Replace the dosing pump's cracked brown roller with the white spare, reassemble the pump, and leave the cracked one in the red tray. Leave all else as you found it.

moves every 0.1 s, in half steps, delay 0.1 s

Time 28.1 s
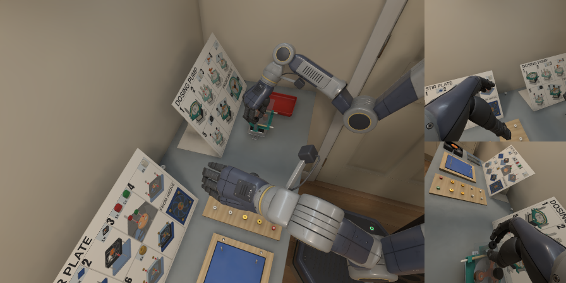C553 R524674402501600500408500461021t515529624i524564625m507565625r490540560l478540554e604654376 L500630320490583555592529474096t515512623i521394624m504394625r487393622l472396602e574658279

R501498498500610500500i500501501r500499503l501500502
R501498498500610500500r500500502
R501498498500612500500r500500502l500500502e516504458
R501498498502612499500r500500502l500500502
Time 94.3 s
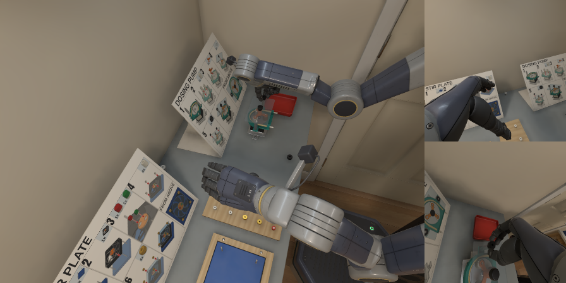C553 R533673428500600500574500567014t515532625i524562626m506560625r490540566l478540559e584637382 L500630320490583555592529474096t515512623i521394624m504394625r487393622l472396602e574658279

R502500499500458500500t501507498i499494499m500498499r500501499l501500499
R502500499501428502500m500499499r500500497l501500497
R502500499499402502500t500508498m500498499
R502500499500390500500i499494498m500497498r500500497
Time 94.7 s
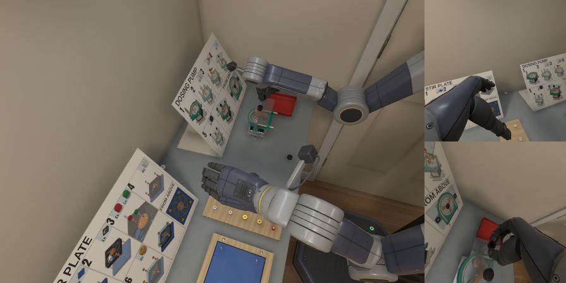C553 R533673428500600500549500587013t515533624i524562626m506560625r490540565l479540558e592644381 L500630320490583555592529474096t515512623i521394624m504394625r487393622l472396602e574658279

R502500499500388500500t501509497i499493498m500496498r500500497l500500498
R501500498500388500500t501510497l500500498
R501500498500388500500i499493498r500500497l500501498
R501500498500388500500m500495498r500501497l500501498
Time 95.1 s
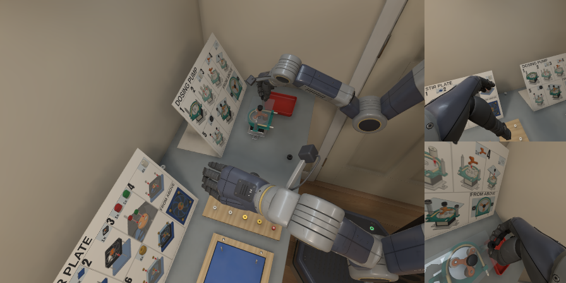C553 R533673428500600500459500591012t515534624i524562626m506560625r490540561l479540555e613657382 L500630320490583555592529474096t515512623i521394624m504394625r487393622l472396602e574658279

R501500498500388500500l500501498
R501500498500388500500
R501500496500388500500r500501498l500501498
R501498496498388501500
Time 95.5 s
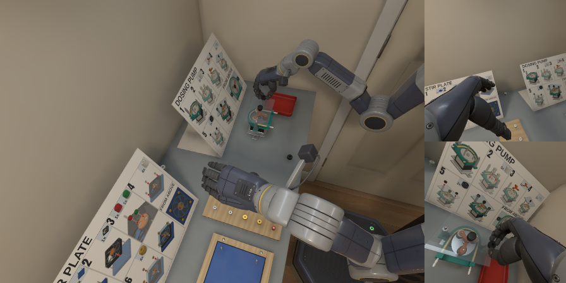C553 R533673429501600500409500540012t515534624i524562626m506560625r490541558l478541553e617658386 L500630320490583555592529474096t515512623i521394624m504394625r487393622l472396602e574658279

R501498496498388501500
R501500496498386501500i499493498r499501499
R501498496500386500500
R501498496500388500500
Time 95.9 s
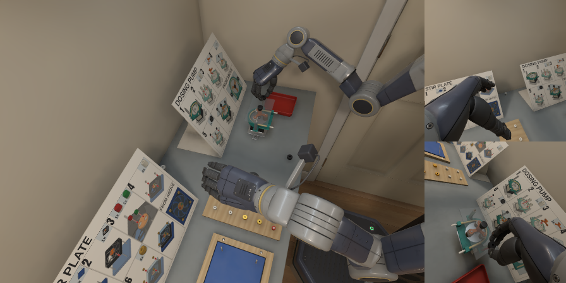C553 R533673429500600500414500450012t514533624i524561626m506559624r490542556l478542551e608648403 L500630320490583555592529474096t515512623i521394624m504394625r487393622l472396602e574658279

R501498496500388500500
R501498496499390498500t502511497m500497499r500501499
R503498495500398500500
R503498497498436501500
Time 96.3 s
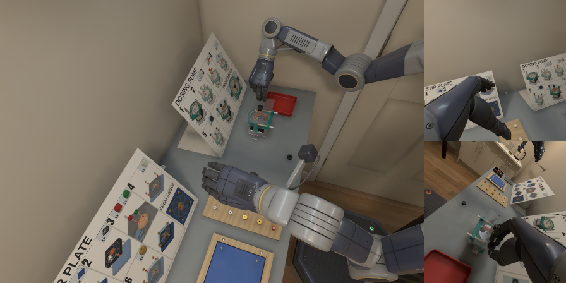C553 R533673429500600500469500405012t515532624i524561626m506558624r490542556l478542551e598634412 L500630320490583555592529474096t515512623i521394624m504394625r487393622l472396602e574658279

R503498497500476500500
hold
hold
R503498497500504500500t501510497i499496498m500498499
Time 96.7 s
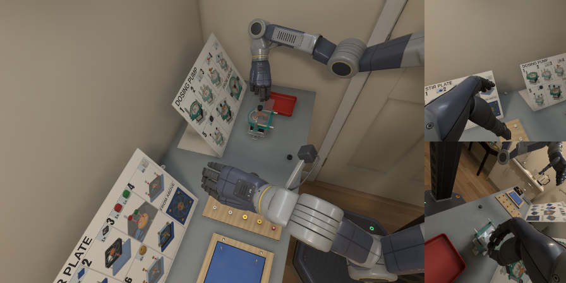C553 R533673429500600500498500400012t515532624i524561626m506558624r490543556l478542551e592626415 L500630320490583555592529474096t515512623i521394624m504394625r487393622l472396602e574658279

R503498497500510500500t501504499i500498500m500499500
R503498497500526500500t500499500i500501500m500501500
R503500497500546500500t500498500i500502500m500502500
R503500497502574499500t500497500i500503500m500503500
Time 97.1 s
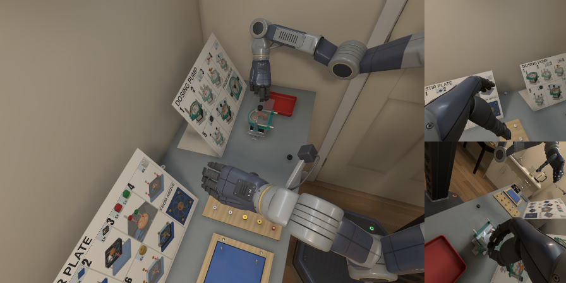C553 R533673428500600500490500401014t514531625i524561626m506559625r490543556l478542551e594629414 L500630320490583555592529474096t515512623i521394624m504394625r487393622l472396602e574658279

R504500499502598499500i500504500m500504500
R504498499500610500500t501498500
R504498499501612502500t501499500m500502500r500499502l500499501
R503498497500612500500t501500500m500502500r500498506l500500503
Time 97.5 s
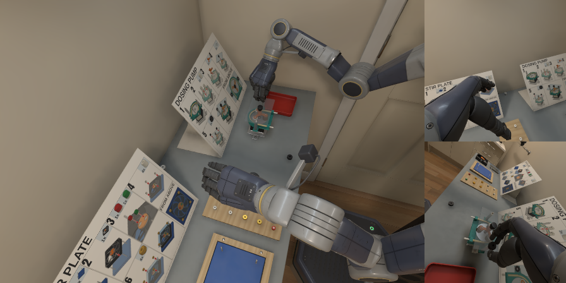C553 R533673428501600500430501428021t514528625i524565626m506563625r490543556l478542551e605645406 L500630320490583555592529474096t515512623i521394624m504394625r487393622l472396602e574658279

R503498497500612500500r500499504l500499504
R501498498500612500500r500499503
R501498498500612500500r500500502l501497504
R501498498500612500500l501498503
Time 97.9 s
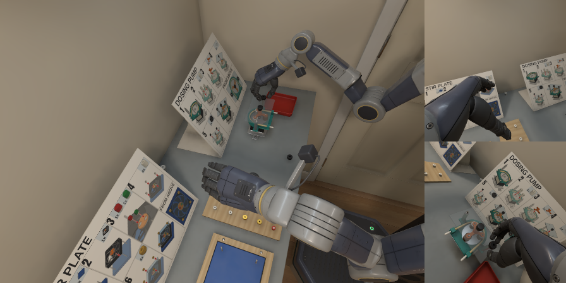C553 R534673428501600500400501504022t515528625i524566626m506565625r490541560l478541555e615656391 L500630320490583555592529474096t515512623i521394624m504394625r487393622l472396602e574658279

R499498498502612499500r500500502l501499503
R499498498502612499500r500500502
R499500496502612499500r500500502
R499500498502612499500m500500501r500500502l500500501
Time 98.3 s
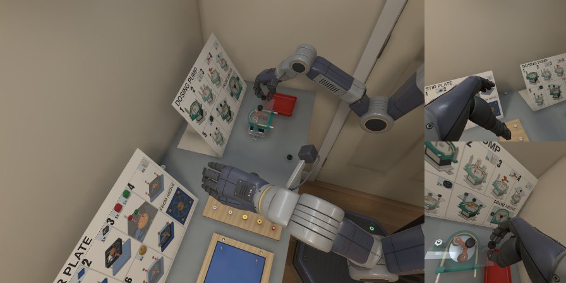C553 R534673428500600499436500577022t515528625i524566626m506565625r490541563l479539558e615658383 L500630320490583555592529474096t515512623i521394624m504394625r487393622l472396602e574658279

R499498498500612500500r500500502
R499498498499612498500
R499498498499612498500
R500498500499612498500
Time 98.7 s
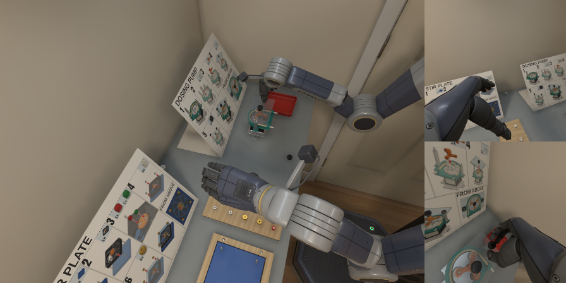C553 R533673428500600500525500597022t515528625i524566626m506565626r490541566l478539559e595647381 L500630320490583555592529474096t515512623i521394624m504394625r487393622l472396602e574658279

R502496499500604500500
R501496498500564500500
R503498497500524500500
R504498499500504500500
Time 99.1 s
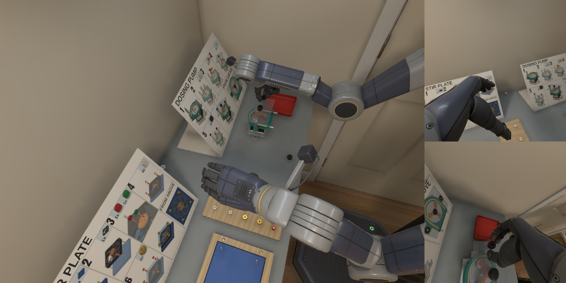C553 R533673428500600500575500566022t515528625i524566626m506565626r490541566l478539559e584636382 L500630320490583555592529474096t515512623i521394624m504394625r487393622l472396602e574658279

hold
Rt500505500i500495500m500495500
Rm500494500
R502500501500498500500t500505500i500494500m500494500
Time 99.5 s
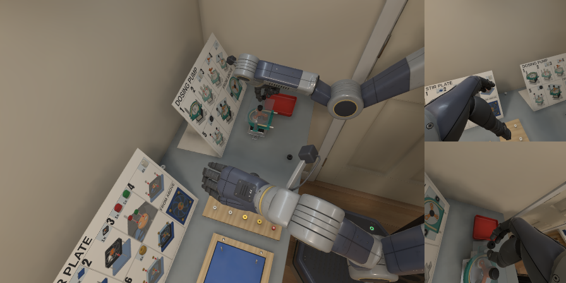C553 R533672428500600500576500565020t515529625i524565626m506564626r490541566l478539559e584636382 L500630320490583555592529474096t515512623i521394624m504394625r487393622l472396602e574658279

R502500501500494500500t500505500i499499500
R502500499500488500500t500503499i499497499m500498499
R501500498500476500500t501509497i499495498m500496497r500500499l501501499
R502500499500458500500t501514495i499492497m500493496r500500497l501501497
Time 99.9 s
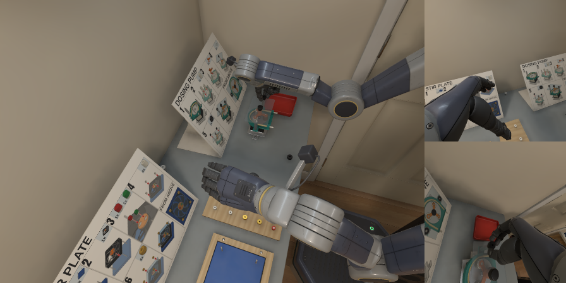C553 R533673428500600500571500570013t515532625i524562626m506560626r490541566l478539559e586639382 L500630320490583555592529474096t515512623i521394624m504394625r487393622l472396602e574658279

R502500499501428502500t501514495i499491497
R502498499501402502500r500500497l501500497e578564506
R502498499500390500500r500500497
R502498499500388500500i498492498l500500498
